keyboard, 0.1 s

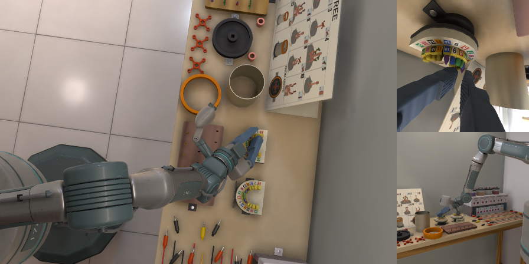R 168 1219 156, 60 57 56, -60 -15 79, 11. Base. Camera 1301, 1 99 13, 100 -1 0

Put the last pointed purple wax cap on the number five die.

> a2 r2 w1
